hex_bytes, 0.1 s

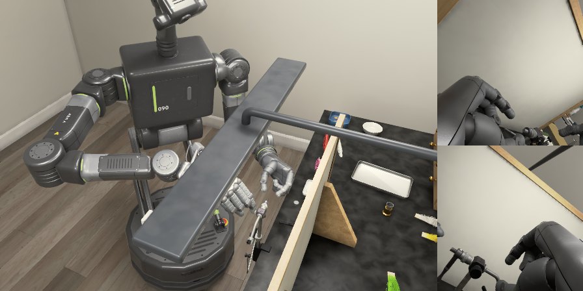R 66 669 606, 60 77 -24, 68 -64 -36, 13, tips 15 27 124, 15 66 125, 6 44 75, -10 40 66, -22 39 59. L 143 695 700, -43 4 -90, -90 1 43, 13, tips 15 -27 124, 16 -66 125, 6 -44 75, -10 -40 66, -21 -39 59. Camera 1597, 0 61 79, 100 0 0

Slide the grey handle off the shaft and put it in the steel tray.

7F2806851800800800EE17FF80D8008008008008018017F38008008008008008007FE80285C8008057F3EA78008008008008008008017FF7F3800800800800800800
